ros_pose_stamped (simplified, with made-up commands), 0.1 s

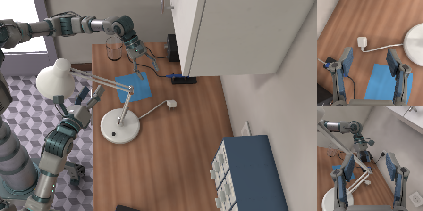R 445 -35 412, 34 94 -2, 79 -28 55, 58. L 631 219 194, 53 -51 -68, -82 -50 -26, 62. Base. Camera 610 -753 1463, 4 54 -84, 100 3 7
right_pose: {position: {x: 0.4453, y: -0.0355, z: 0.4117}, orientation: {x: -0.443, y: -0.558, z: -0.666, w: 0.222}}
right_gripper: {position: 0.0580}
left_pose: {position: {x: 0.6310, y: 0.2186, z: 0.1941}, orientation: {x: 0.773, y: -0.491, z: 0.392, w: 0.082}}
left_gripper: {position: 0.0620}
base: {forward: 0.0000, left: 0.0000, turn_left: 0.000}

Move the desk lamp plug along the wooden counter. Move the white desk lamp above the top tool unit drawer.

right_pose: {position: {x: 0.4536, y: -0.0225, z: 0.3901}, orientation: {x: -0.388, y: -0.614, z: -0.659, w: 0.195}}
left_pose: {position: {x: 0.6560, y: 0.2085, z: 0.1653}, orientation: {x: 0.797, y: -0.482, z: 0.364, w: 0.024}}
base: {forward: -0.0001, left: 0.0000, turn_left: 0.000}
